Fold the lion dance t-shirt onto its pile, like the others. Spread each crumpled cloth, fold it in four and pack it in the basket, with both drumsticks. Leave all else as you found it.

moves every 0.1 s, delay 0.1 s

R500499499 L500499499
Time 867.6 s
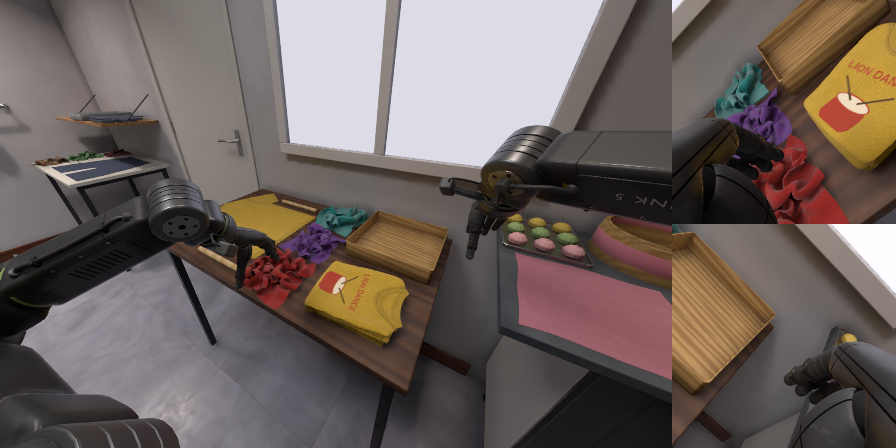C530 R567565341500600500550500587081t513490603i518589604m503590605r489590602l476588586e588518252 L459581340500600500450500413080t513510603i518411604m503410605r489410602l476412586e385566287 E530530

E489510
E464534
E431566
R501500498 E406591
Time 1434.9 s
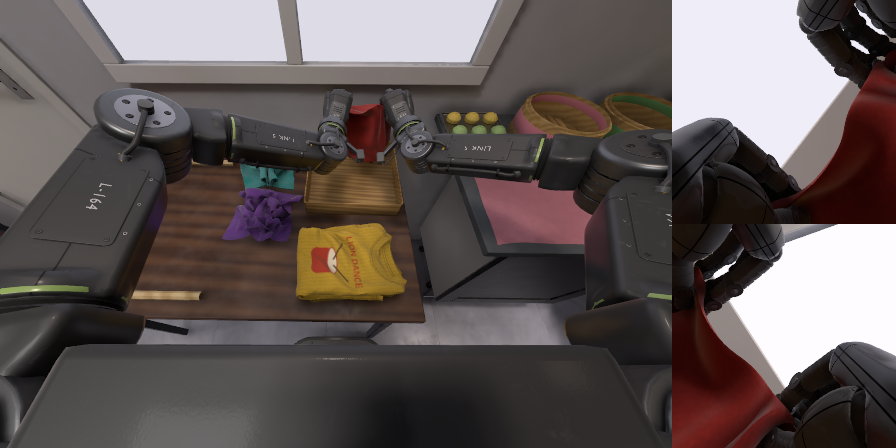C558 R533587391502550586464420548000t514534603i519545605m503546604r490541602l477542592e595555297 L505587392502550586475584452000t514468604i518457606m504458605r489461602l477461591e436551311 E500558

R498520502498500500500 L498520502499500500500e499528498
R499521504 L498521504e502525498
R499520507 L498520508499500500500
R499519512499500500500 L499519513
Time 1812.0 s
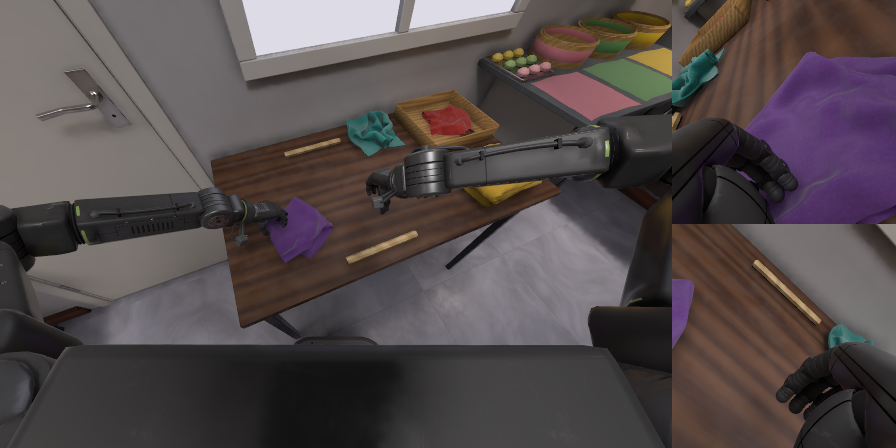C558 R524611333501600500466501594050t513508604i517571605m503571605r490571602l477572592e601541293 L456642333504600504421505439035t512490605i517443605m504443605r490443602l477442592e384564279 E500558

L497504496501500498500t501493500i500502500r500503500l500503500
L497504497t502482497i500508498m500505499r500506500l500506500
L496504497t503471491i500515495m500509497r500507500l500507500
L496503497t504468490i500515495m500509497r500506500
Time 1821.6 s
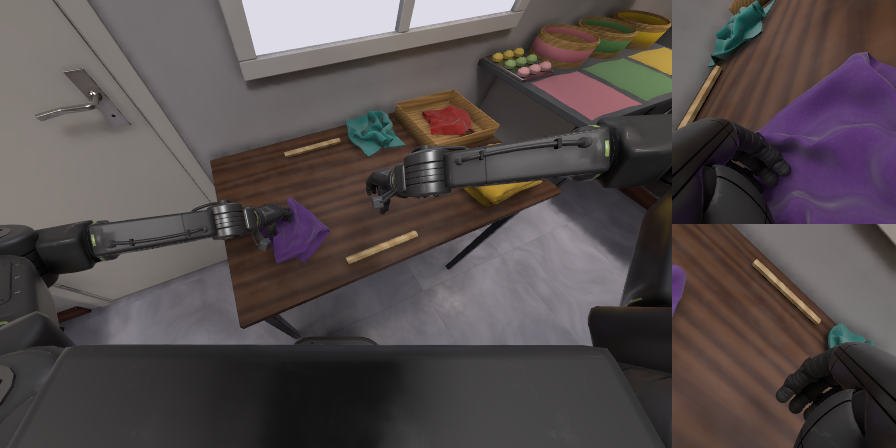C558 R524611333501600500466501594050t513508604i517571605m503571605r490571602l477572592e601541293 L460642332503600505448506415051t512490604i517427605m504427605r489426602l477424591e384573276 E500558

L501503502t501511500
L501503502500500500500
L502503502
L502503502t501503499
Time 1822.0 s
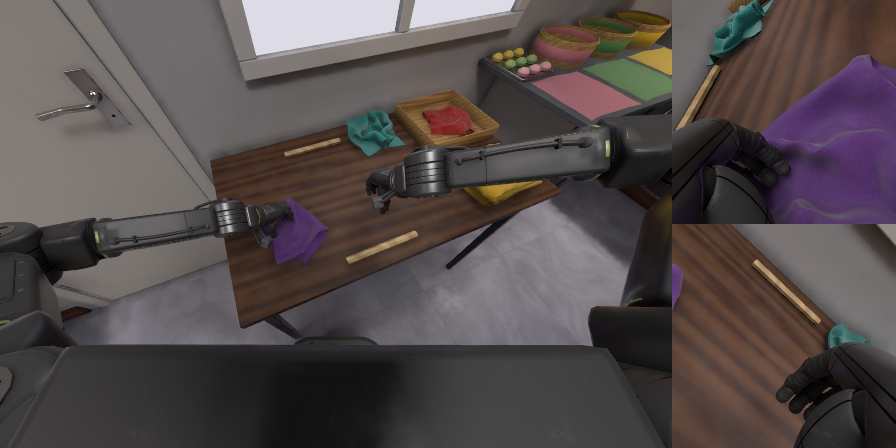C558 R524611333501600500466501594050t513508604i517571605m503571605r490571602l477572592e601541293 L460642333503600504448505414060t513500604i517427605m504427605r489426602l477425591e385573277 E500558

L501503502t501501500
Lt501499500
Lt501497500
L500503500t501495500
Lt501494500
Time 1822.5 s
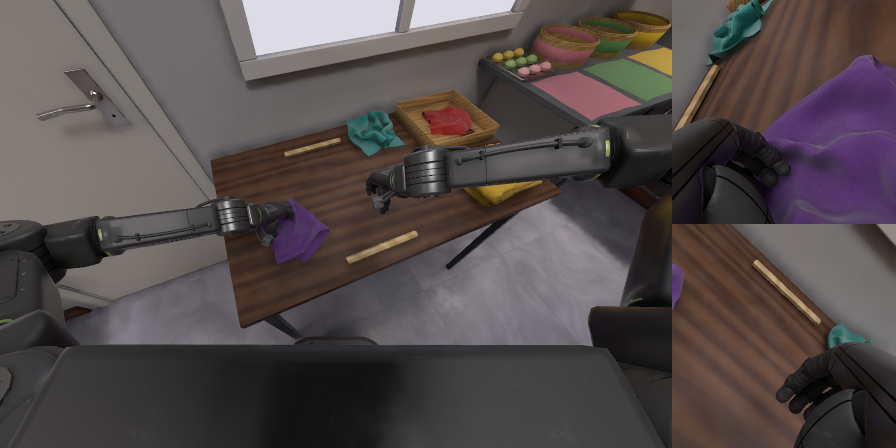C558 R524611333501600500466500594050t513508604i517571605m503571605r490571602l477572592e601541293 L461642334502600504448504415062t513501604i517427605m504427605r489426602l477425591e386573278 E500558

Lt500494501
Lt500494501
Lt500493501
Lt500492501
Lt500491500
Lt500490500
L500504500500500500500t501490500
Lt501491500
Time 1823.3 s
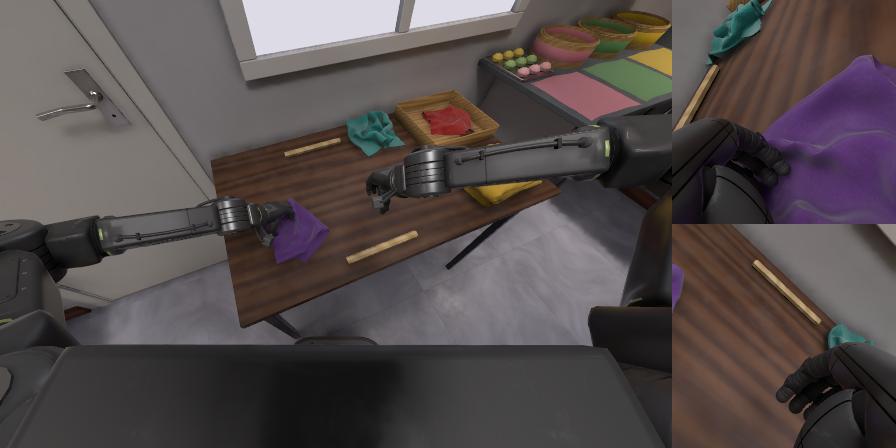C558 R524611333501600500466501594050t513508604i517571605m503571605r490571602l477572592e601541293 L461642334502600503448504414058t512498604i517427605m504427605r489426602l477425591e386573278 E500558

L500503500499500501500t501491501
hold
L500504500
hold
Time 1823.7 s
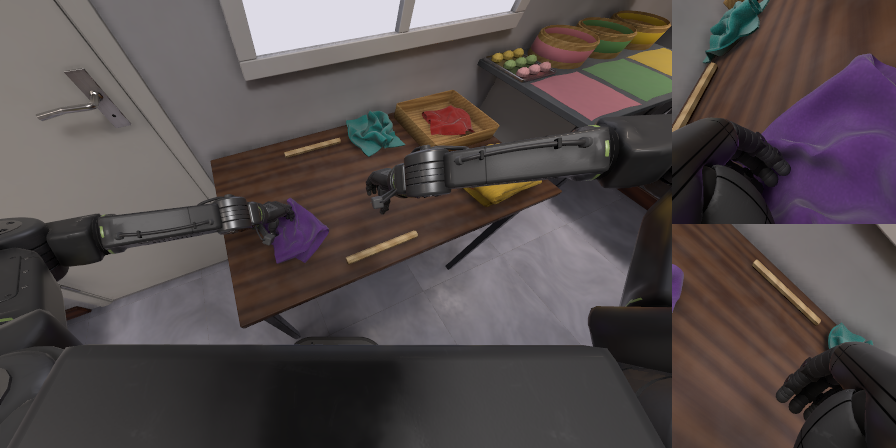C558 R524611333501600500466501594050t513508604i517571605m503571605r490571602l477572592e601541293 L461642334501600502448502414054t512494605i517427605m504427605r489426602l477425591e386573279 E500558

hold
Lt501494500
Lm500499501
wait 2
Li500503500m500502500r500503500l500504500
L500504500t500491500i500509500m500508500r500508500l500509500
L501504501t500488500i500513500m500512500r500512500l500512500
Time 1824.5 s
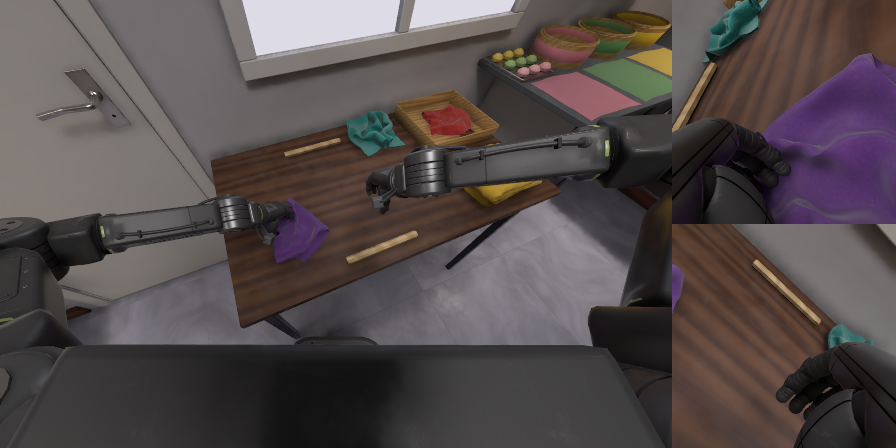C558 R524611333501600500466501594050t513508604i517571605m503571605r490571602l477572592e601541293 L461642334501600502448502414053t512494605i517428605m504428605r489428602l477428592e386573279 E500558

L501504502i500512500m500512500r500512500l500512500
L501504503t501489500i500510500m500512500r500510500l500505500
L501504503t501489500i500505500m500505500l500505500
L502504503t501502500i500504500m500504500
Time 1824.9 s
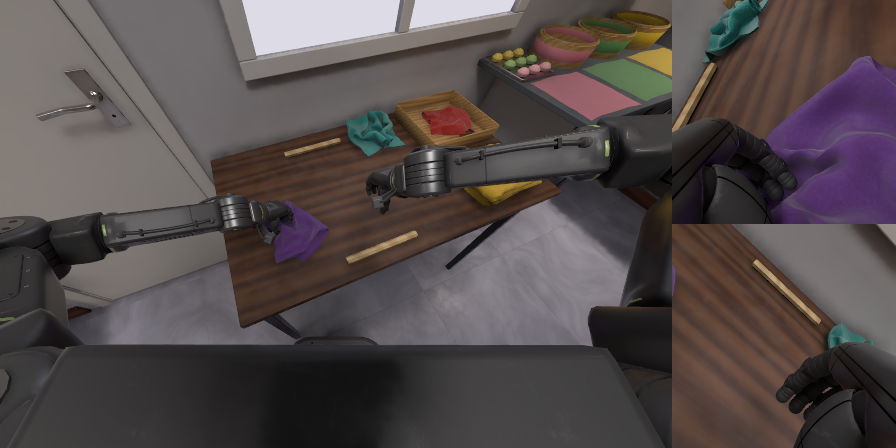C558 R524611333501600500466500594050t513508604i517571605m503571605r490571602l477572592e601541293 L461642335501600502448502414032t512487605i517442605m504442605r489442602l477440592e387573279 E500558

L502504503t502489498i500506499m500503499r500505500l500507500
L502504503t503476494i500512497m500506498r500506500l500506500
L502504503t504467490i500515495m500507498
L502503503501500499500t503473490i499514495m500507498r500504500l500504500
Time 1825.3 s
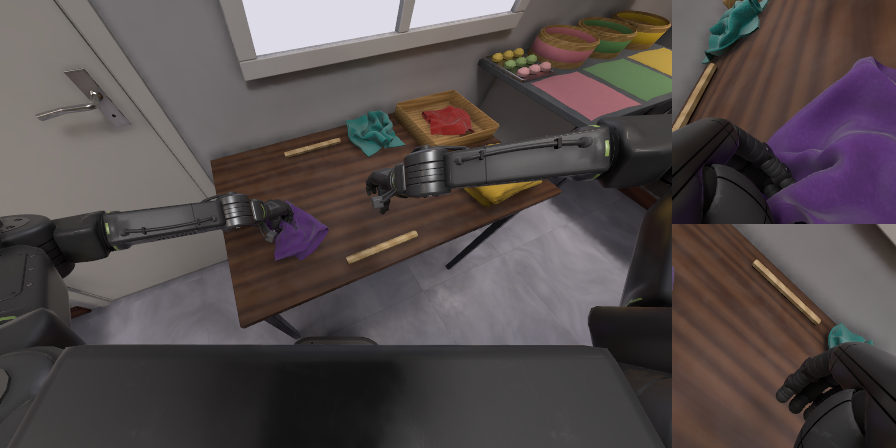C558 R524611333501600500466501594050t513508604i517571605m503571605r490571602l477572592e601541293 L462643336501600502448502414012t513473603i518450604m504447603r489448602l477446592e387573280 E500558

L502502502t501489496i499509498m500505500r500504500l500504500
L502503503t500495499i500506499m500502501r500504500l500504500
L502503503501500500500t500499500i500505499r500504500l500504500
L502504503502500500500t500500501i500504500m500501501r500505500l500504500
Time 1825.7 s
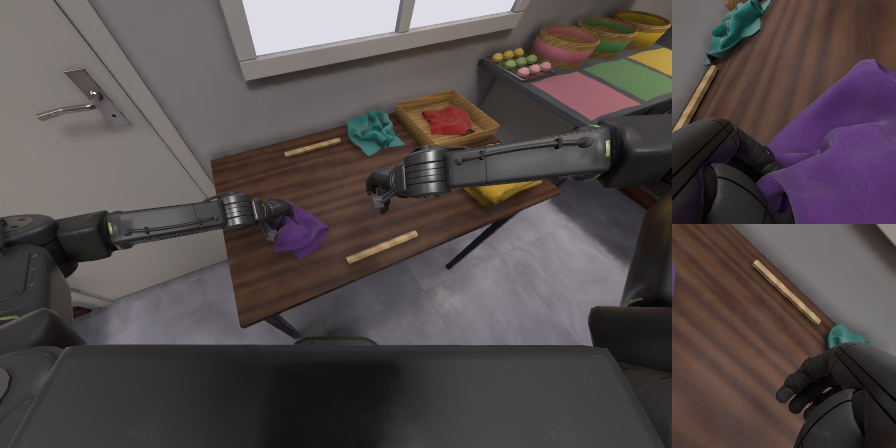C558 R524611333501600500466500594050t513508604i517571605m503571605r490571602l477572592e601541293 L463643337502600503448503414003t514468601i517453604m504452604r489452603l477451592e388574281 E500558

L502504503t499501501i500502500
L501504503t499502501l500502500
L501505502501500499500t499501501r500503499l500502500
Lt499501501i500500501m500499501
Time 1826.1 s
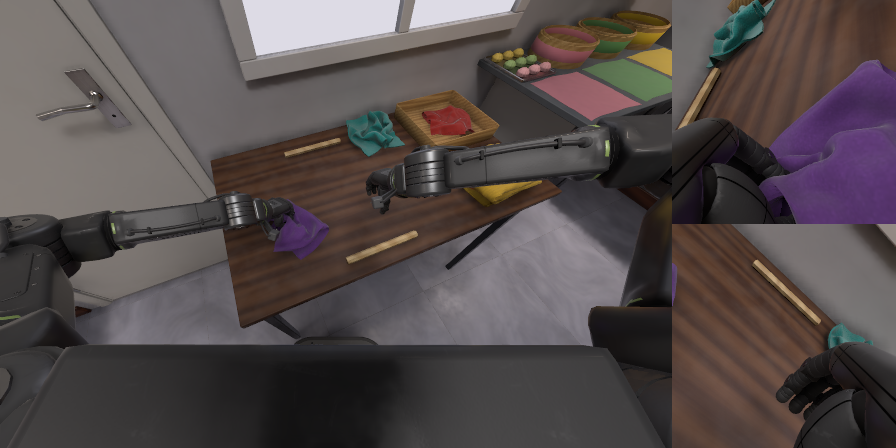C558 R524611333501600500466500594050t513508604i517571605m503571605r490571602l477572592e601541293 L463643338502600504448505415005t514472603i517455604m504454604r489456603l477454592e388574281 E500558

Lt499502501i500499501
hold
Ll500501500
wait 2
L499503499t500496500i500501500m500500501
Lt501489497i500505498m500502499
L499502500t502481493i499510496m500504498
Lt502480492i499511495m500505498r500502500
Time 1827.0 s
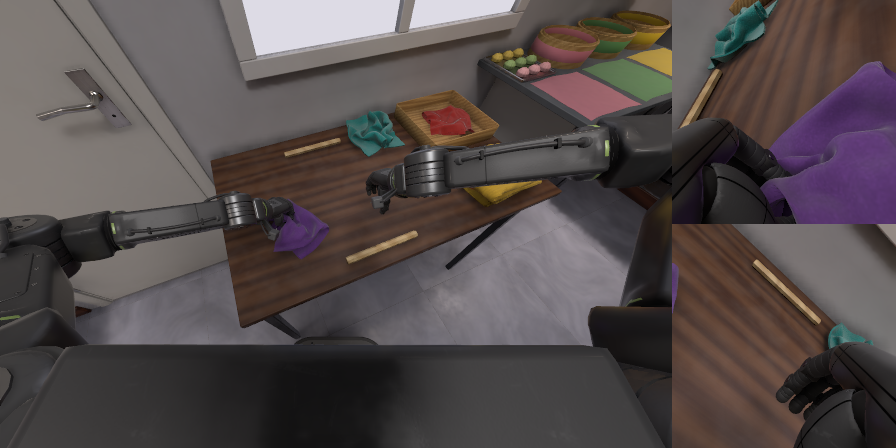C558 R524611333501600500466501594050t513508604i517571605m503571605r490571602l477572592e601541293 L463642338503600505448506415004t514472603i517455605m504454604r489457602l477457592e388574281 E500558

hold
L500502499t501481493l500501500
Li500512495m500504498
Lt502480492m500505498r501502500l500502500
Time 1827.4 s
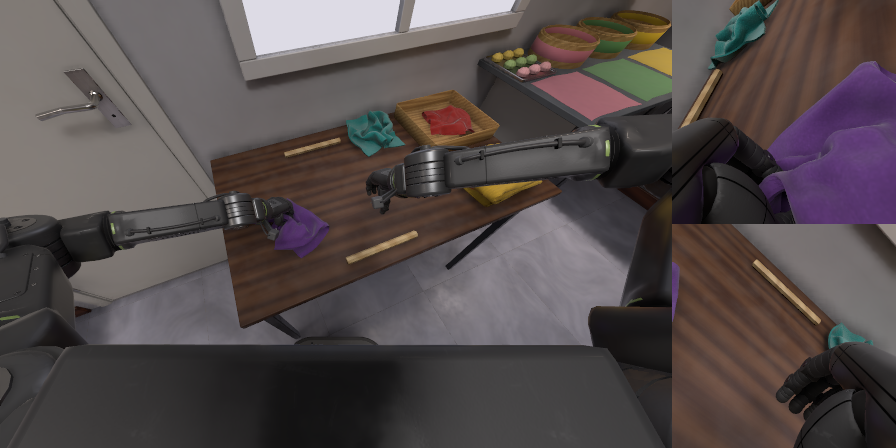C558 R524611333501600500466501594050t513508604i517571605m503571605r490571602l477572592e601541293 L463642338503600505448506415001t514470603i516455605m503456604r489458603l477457592e388574281 E500558

Li500513495
hold
Li500514495r500502499l500501500
Lm501505498
Lt502479491m501506498r500503499l500501500
L500499500i502514494
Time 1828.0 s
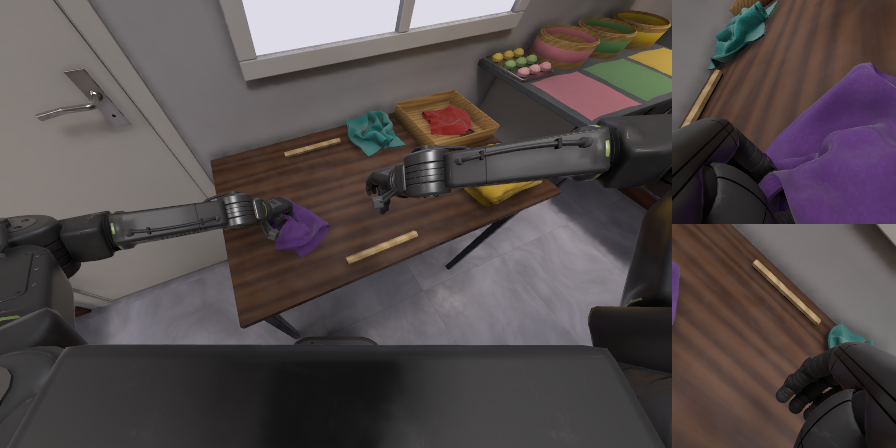C558 R524611333501600500466501594050t513508604i517571605m503571605r490571602l477572592e601541293 L464642338503600505448506415001t513469603i514455605m503457604r489460603l477459592e388574281 E500558

L500494500
L500487501
L501479501
L502473501
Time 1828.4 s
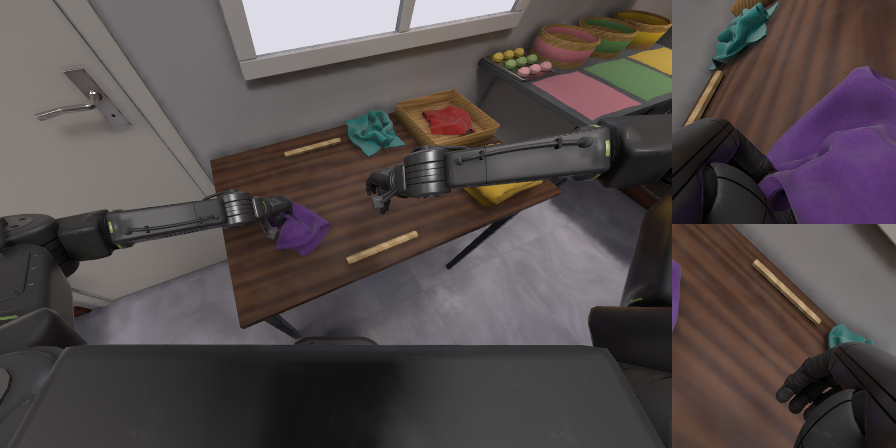C558 R524611333501600500466501594050t513508604i517571605m503571605r490571602l477572592e601541292 L464640338503600505448506415000t513469603i514455605m503457604r489461602l477460592e388574280 E500558

L502469502
L503467503
L503465503501499500500
L504463503501499499500
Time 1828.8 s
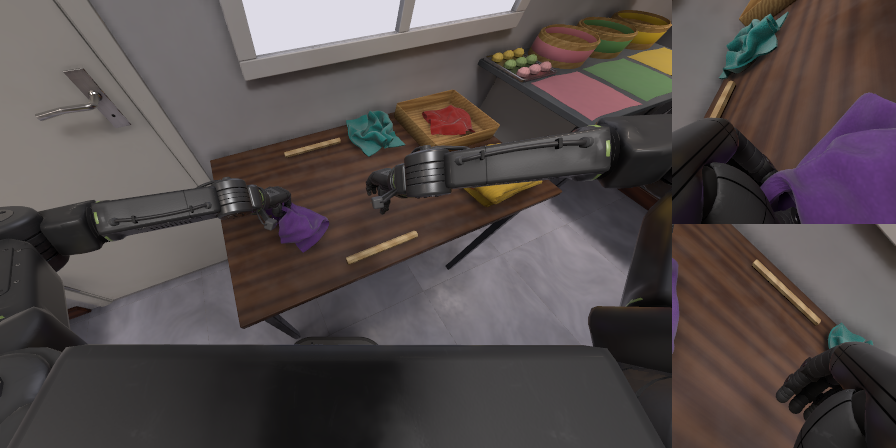C558 R524611333501600500466501594050t513508604i517571605m503571605r490571602l477572592e601541292 L464631339503600505448506415000t513469603i514455605m503457604r489461602l477460592e387570281 E500558

L504462504502499499500
L504463504502499499500i503515494
L504464504503499498500e499485503
L504466504503498498500
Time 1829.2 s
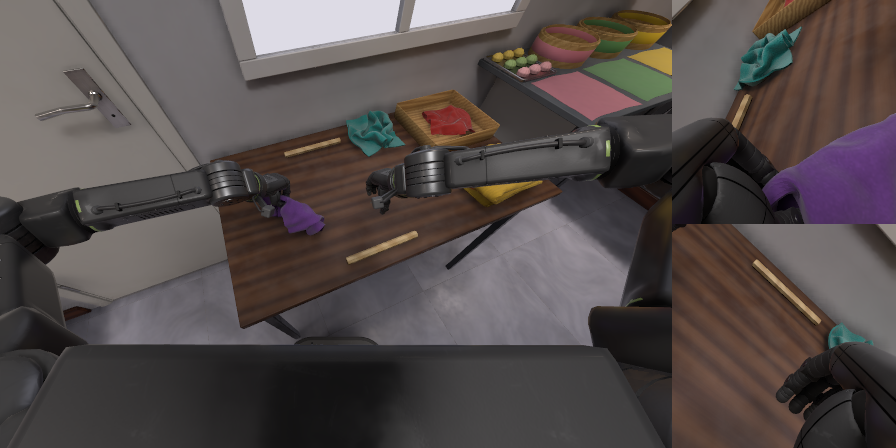C558 R524611333501600500466501594050t513508604i517571605m503571605r490571602l477572592e601541292 L465622340504600507449508414000t513469603i514455605m503457604r489461602l477460592e386566281 E500558

L504468504503498498500
L504472503503498498500t502479491m500506498
L503476503503499499500
L502482502503499499500
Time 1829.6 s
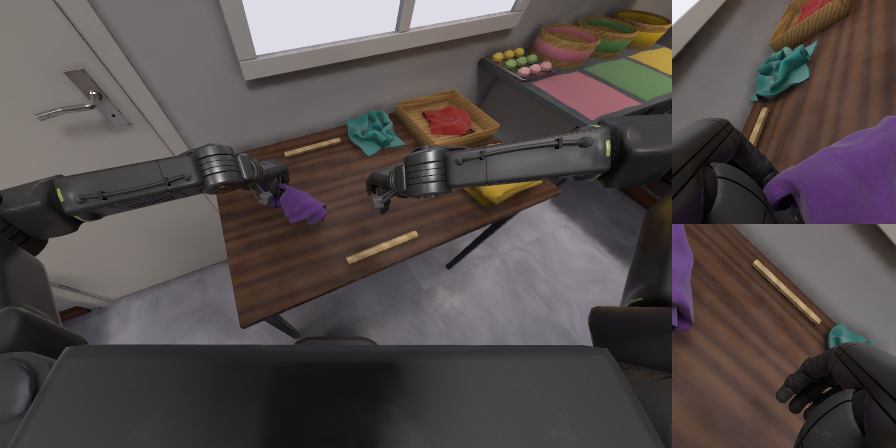C558 R524611333501600500466501594050t513508604i517571605m503571605r490571602l477572592e601541292 L466611342506599510451512413000t513469603i514455606m503457605r489461602l477460592e386562282 E500558

Lt502478491i503516494m501506497
L501494500
hold
Lt502477490i502517493m501507497
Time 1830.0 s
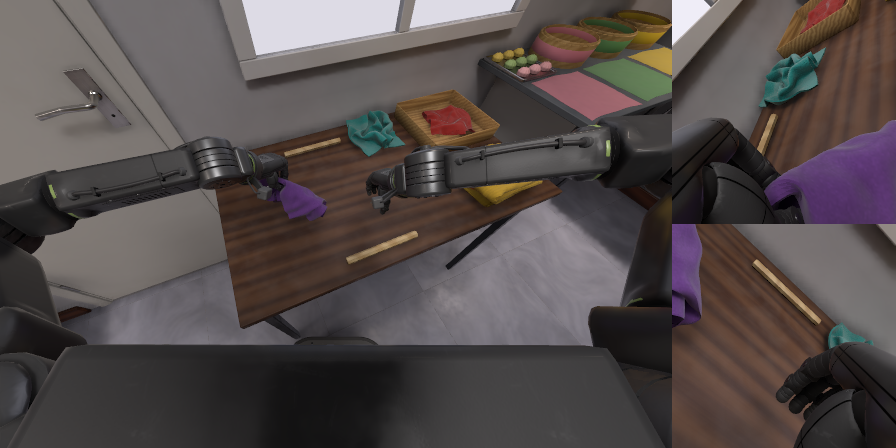C558 R524611333501600500466501594050t513508604i517571605m503571605r490571602l477572592e601541292 L467607343506599512452514413000t513469604i514455606m503458605r489461602l477460592e386561282 E500558

hold
hold
hold
Lt500475489m500508496
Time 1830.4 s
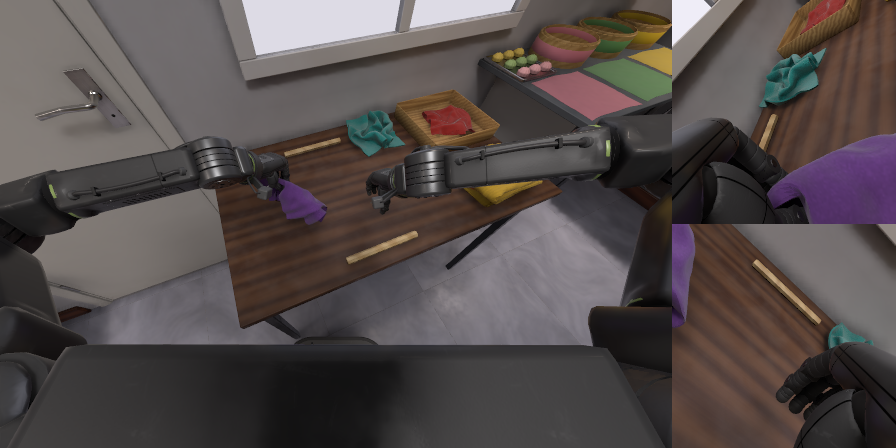C558 R524611333501600500466501594050t513508604i517571605m503571605r490571602l477572592e601541292 L467607343506599512452514413000t516470604i520456606m504458606r489461602l477460592e386561282 E500558

hold
hold
Li496517492
Lm502508496
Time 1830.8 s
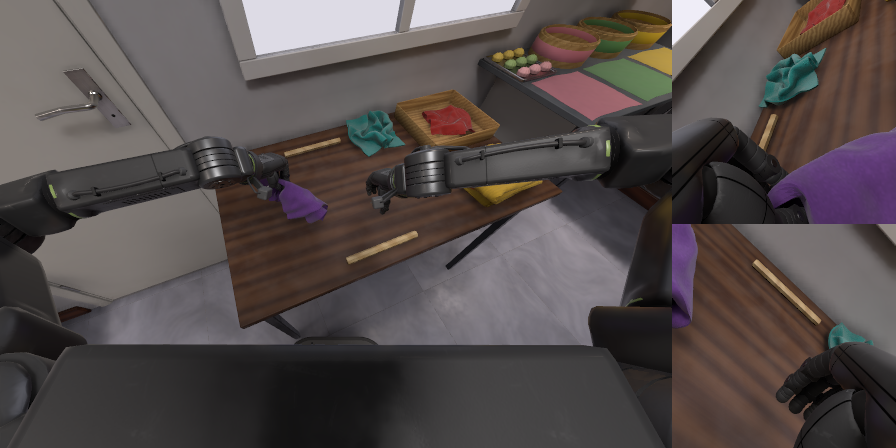C558 R524611333501600500466501594050t513508604i517571605m503571605r490571602l477572592e601541292 L467607343506599512452514413000t516470604i520456606m502458605r489461602l477460592e386561282 E500558

hold
hold
hold
Li498518492
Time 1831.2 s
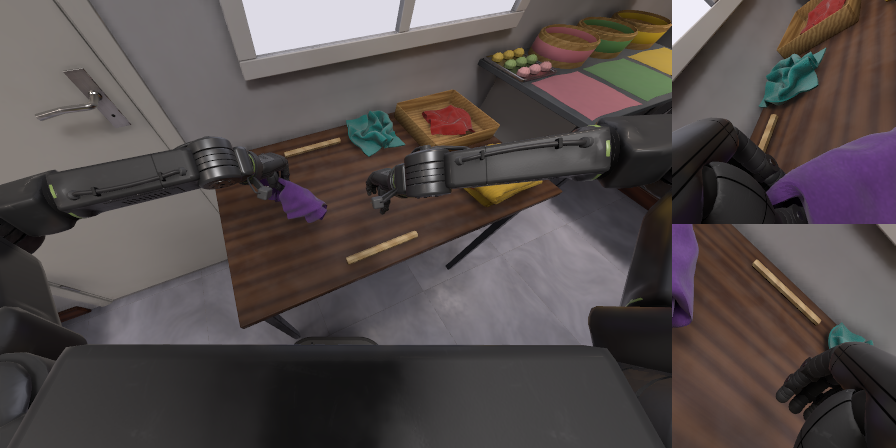C558 R524611333501600500466501594050t513508604i517571605m503571605r490571602l477572592e601541292 L467607343506599512452514413000t515469604i518455606m504458606r489461602l477460592e386561282 E500558

hold
hold
hold
hold
